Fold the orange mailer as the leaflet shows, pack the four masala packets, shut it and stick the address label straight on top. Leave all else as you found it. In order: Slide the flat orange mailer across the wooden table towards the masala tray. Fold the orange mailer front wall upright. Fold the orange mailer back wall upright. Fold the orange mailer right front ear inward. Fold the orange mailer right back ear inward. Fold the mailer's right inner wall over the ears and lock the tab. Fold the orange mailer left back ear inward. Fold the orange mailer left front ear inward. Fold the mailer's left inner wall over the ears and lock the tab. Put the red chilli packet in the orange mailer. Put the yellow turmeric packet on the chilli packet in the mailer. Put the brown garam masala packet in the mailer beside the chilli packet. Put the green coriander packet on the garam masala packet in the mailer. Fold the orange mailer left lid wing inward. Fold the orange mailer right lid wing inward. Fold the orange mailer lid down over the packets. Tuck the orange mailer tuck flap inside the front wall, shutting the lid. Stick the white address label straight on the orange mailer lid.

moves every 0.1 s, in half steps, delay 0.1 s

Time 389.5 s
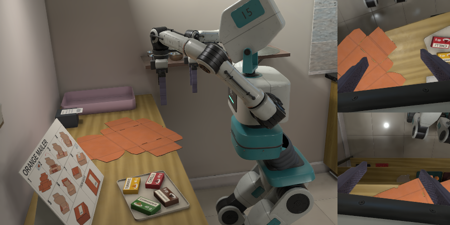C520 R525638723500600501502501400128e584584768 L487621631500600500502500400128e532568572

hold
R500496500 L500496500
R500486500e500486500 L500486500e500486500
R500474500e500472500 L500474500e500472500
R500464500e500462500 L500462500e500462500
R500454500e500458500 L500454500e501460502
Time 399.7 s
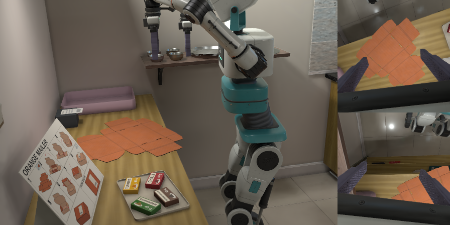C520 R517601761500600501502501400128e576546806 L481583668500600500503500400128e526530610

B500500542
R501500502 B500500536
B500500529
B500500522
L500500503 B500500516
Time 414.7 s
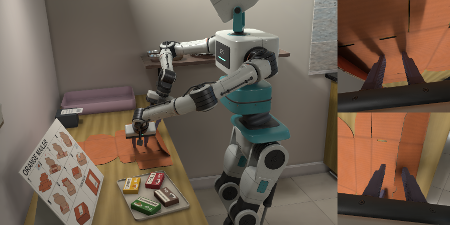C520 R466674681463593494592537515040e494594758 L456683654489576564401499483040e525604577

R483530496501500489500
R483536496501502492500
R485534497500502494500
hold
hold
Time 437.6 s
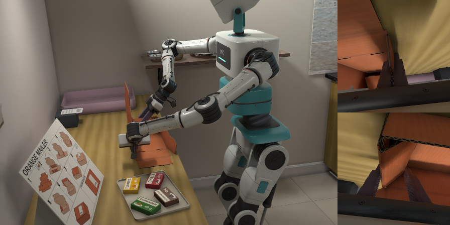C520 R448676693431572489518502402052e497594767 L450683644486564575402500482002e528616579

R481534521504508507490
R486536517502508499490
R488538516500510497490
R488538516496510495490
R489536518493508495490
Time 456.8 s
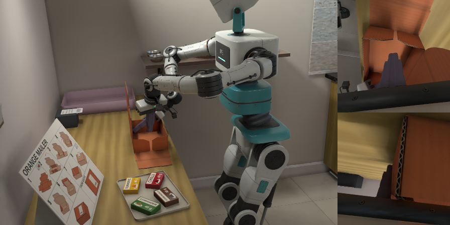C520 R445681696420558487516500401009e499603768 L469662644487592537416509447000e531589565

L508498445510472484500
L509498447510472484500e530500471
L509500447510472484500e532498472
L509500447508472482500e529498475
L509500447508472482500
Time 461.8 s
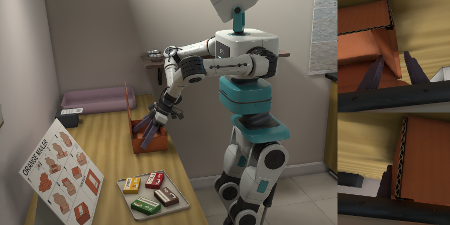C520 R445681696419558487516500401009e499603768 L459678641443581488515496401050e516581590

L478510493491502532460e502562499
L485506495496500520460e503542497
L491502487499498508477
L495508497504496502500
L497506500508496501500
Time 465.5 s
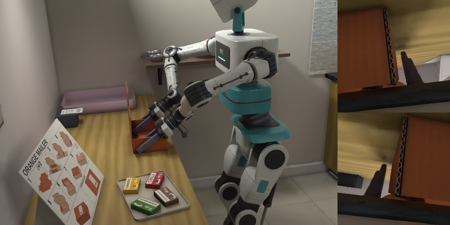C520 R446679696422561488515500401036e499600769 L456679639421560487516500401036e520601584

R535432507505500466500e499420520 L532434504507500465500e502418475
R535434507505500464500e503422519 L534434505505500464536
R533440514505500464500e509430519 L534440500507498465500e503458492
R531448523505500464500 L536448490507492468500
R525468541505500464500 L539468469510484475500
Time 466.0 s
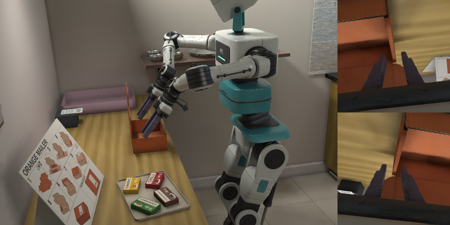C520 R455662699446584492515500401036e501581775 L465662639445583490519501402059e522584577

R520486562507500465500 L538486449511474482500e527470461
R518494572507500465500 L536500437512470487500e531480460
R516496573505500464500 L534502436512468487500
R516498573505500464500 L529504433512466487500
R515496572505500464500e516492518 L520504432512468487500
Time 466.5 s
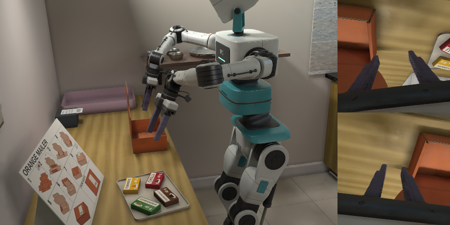C520 R460659718477597497515500401036e509577786 L475660623460591487546508411072e532581565

R518498572507500465500e510494512 L513506430511468485500
R516498568507500468500e505498506 L508508430509468486500
R511500540504500478500 L503510431511468488500
R503500513 L499510429512468487500
L498508428512468487500
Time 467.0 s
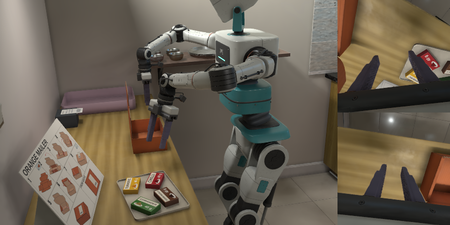C520 R463658732500600500516500401036e511576787 L477662603476596488572509431072e541582556

L499508429511468488500
L498510430509468486500
L498510430509468486500e513502491
L499508429511468488500e513502491
L498508428511468488500e510502494
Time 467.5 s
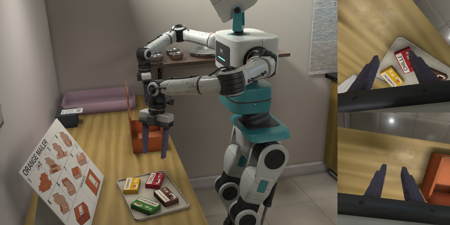C520 R463658732500600500516500401036e511576787 L476665584491599494590505457072e547584552

L499510429511468488500
L498508433509470489500
L499504459506482495500
L501502489502494499500
L500500500
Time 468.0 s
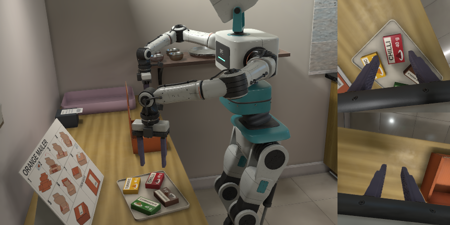C520 R463658732500600501516500401036e511576787 L476666570500600501597500477072e548585551

hold
hold
hold
L501530502500498500497
L503560503499498498496
L504562502499498498500
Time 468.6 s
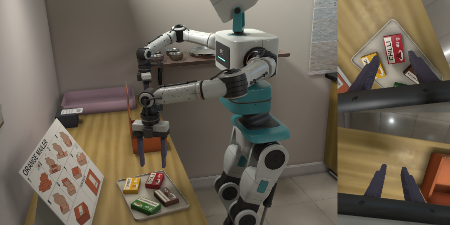C520 R463658732500600500516500401036e511576787 L476671571500600500597500478072e547588552

L503548503500498500500
L501538502
L500530500500500500497
L500516500
L501504502500500500497
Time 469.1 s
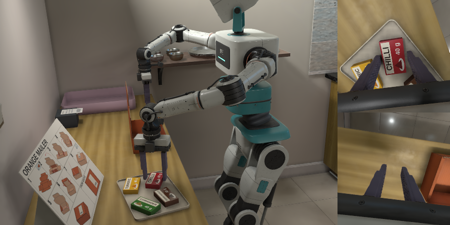C520 R463659732500600501516500401036e511576787 L477682571501600500598499479065e545592553

hold
L500498500500500500497
hold
L500500500500500500497
hold
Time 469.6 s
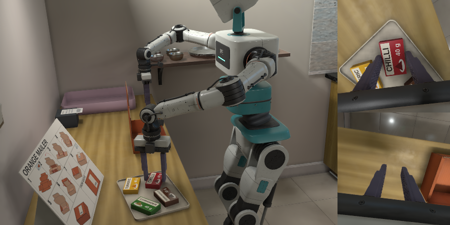C520 R463659732500600500516500401036e511576787 L477682571501600500598499479059e546592553

L500500500500500500497
hold
L500494500500500500497
L499460508500502500500e505478496
L499428520500506500500e506464495
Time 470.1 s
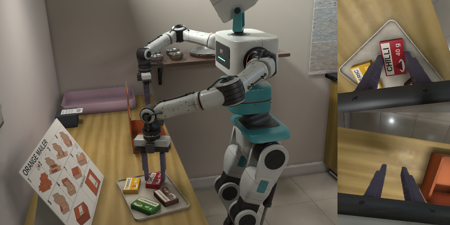C520 R463659732500600501516500401036e511576787 L477682571501600500598499478053e546592553

L497436540500518500500e494472502
L497462558500528500500e488484508
L498478568500534500500e482490513
L501482571500536500500e479492516
L501482571500536500500e478494517
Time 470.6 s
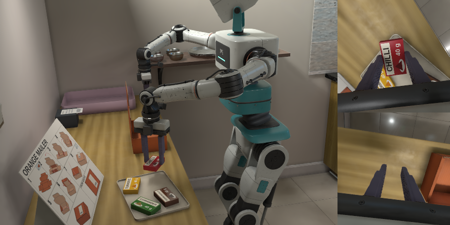C520 R463659732500600501516501401036e510576787 L476668585500600499590500457053e542585555

L501484571502536499500e472496522
L501484571502536499500e472494522
L501482571500536500500e473490526
L501484571500536500500
L499484569502536499500
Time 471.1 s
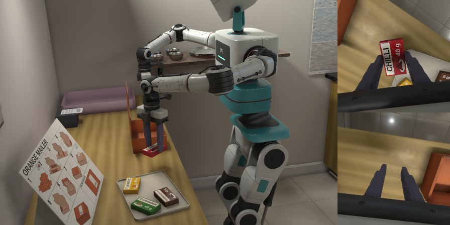C520 R463659732500600501516501401036e511577787 L477664605500600499570499428053e535583562

L496482575502534499500
L494488579500532500500
L491492584500528500500
L488494590501522502500e456494559
L485496598501518502500e457492566
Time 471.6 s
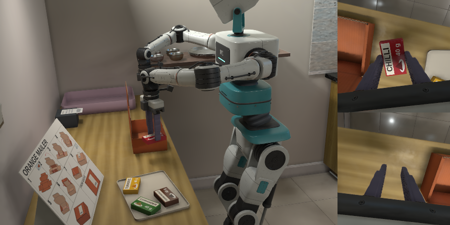C520 R463659732500600501516501401036e511577787 L475660627500600499545499411053e524582574

L483498602500516500500
L481500604502514499500
L480500605501514502500
L480500605501514502500
L480500605501514502500e474500602
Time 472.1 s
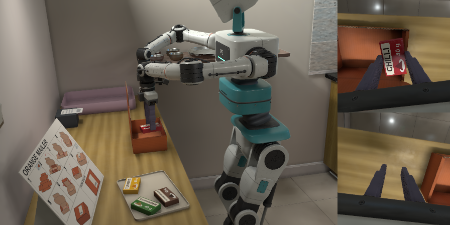C520 R463659732500600501516501401036e510576787 L470660653501600500533500405053e515583593

L480500602501514502500
L480504599501514502500
L484524580500512500500
L489548555501510502500
L492574528501506502500
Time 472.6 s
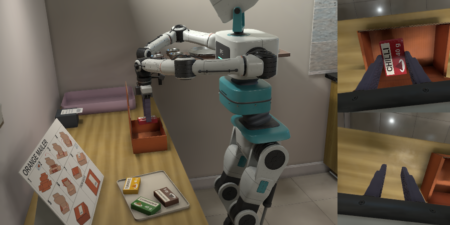C520 R463659732500600501516501401036e511577787 L465662680501600500520499402053e511586621

L497588508500504503500
L498578501500504503500
L500558500501502502513e505526506
L500530500
hold
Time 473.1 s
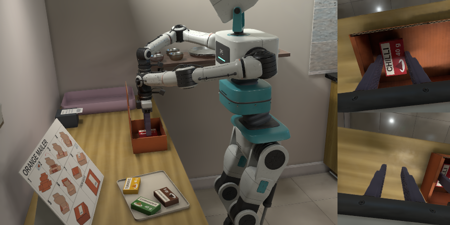C520 R463658732500600500516500401036e511576787 L465682683500600500516500401053e513598628

hold
hold
hold
L500492500
L500456500
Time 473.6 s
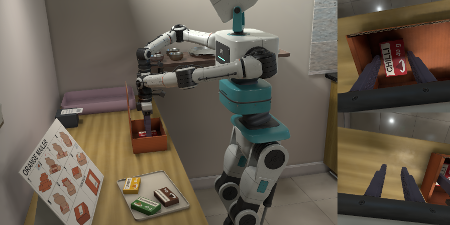C520 R463659732500600501516500401036e510576787 L465683683500600500516500401066e513598628

L500416497500502500506
L501406489
L505420475499506498500e494452468
L511452445499512498500e496464437
L516480417500518500500e501482406
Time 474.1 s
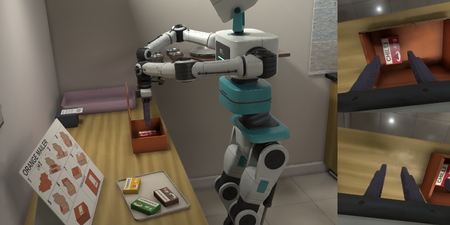C520 R463659732500600500516500401036e511576787 L465664681500600500513500401072e511588622

L518494402502522499500e507492398
L520498398500524497500e515490402
L520500398499524498500
L520498398499524498500
L520498398499522498500
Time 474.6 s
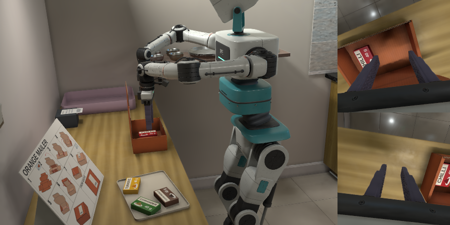C520 R463659732500600500516500401036e511576787 L470661652500600500490500400072e516584590

L518500399499522498500
L515500402499524498500e539492429
L512500407499526498500
L506502415500528500500
L500504423500530500500
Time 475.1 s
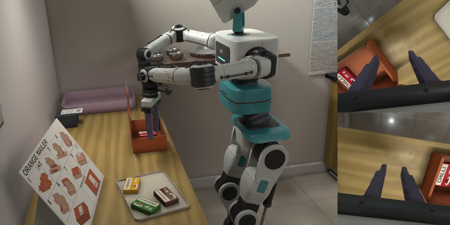C520 R463658732500600500516500401036e511576787 L475661625500600500467500406072e527583570

L492504433499532498500
L484504439499532498500
L481504445499534498500
L481506448500536500500
L481506448500536500500e506500492
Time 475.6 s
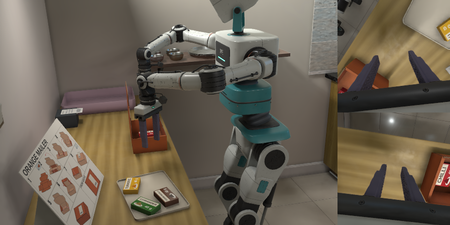C520 R463659732500600500516500401036e511576787 L471662607501600500439500421072e532585564

L480504446498536501500e508494493
L480504446498536501500
L480506446500536500500
L480504446500536500500
L481504448498536501500
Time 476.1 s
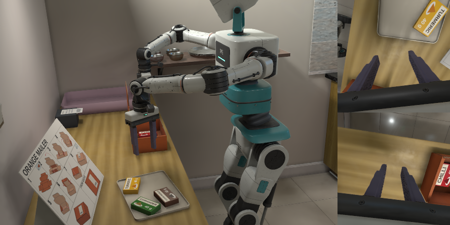C520 R463659732500600500516500401036e511576787 L466663593501600500416501446072e534586562

L481504448498536501500
L480506446500534500500
L480506446500534500500
L479506449498536501500
L479504449498536501500
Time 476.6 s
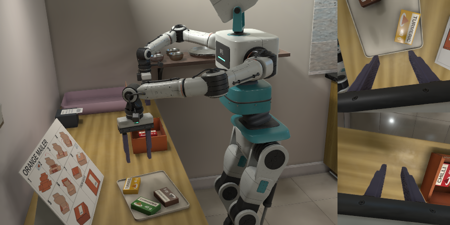C520 R463659732500600501516500401036e511576787 L461665578501600500403501477072e533588563

L481504448498536501500
L480506446500536500500
L481506450500534500500
L488502471498522501500
hold
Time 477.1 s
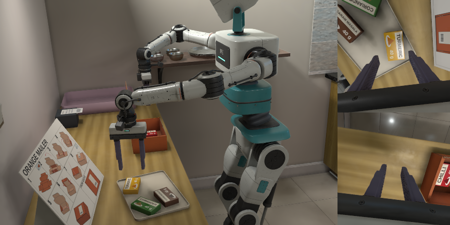C520 R463659732500600501516501401036e511576787 L456666564501600500400501509072e530590567

hold
hold
hold
L499532498500498500500
L497560497500496500497e491522514
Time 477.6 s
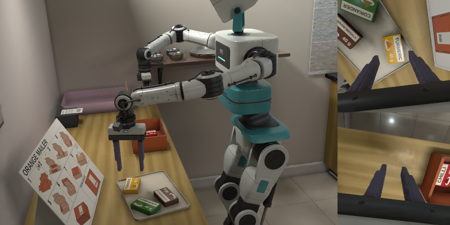C520 R463659732500600500516500401036e511576787 L455667564500600499401500510072e530590567

L499564498500496500500
L499548498
L500538500
L499528498
L499516498
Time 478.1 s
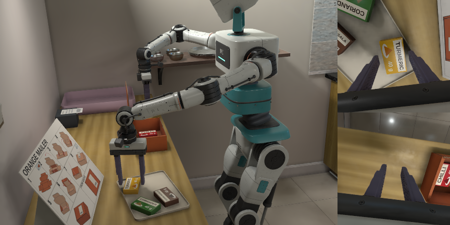C520 R463659732500600501516500401036e511576787 L455682563500600500400500508072e528597571

hold
L501500502500500500497
hold
L500498500500500500497
hold
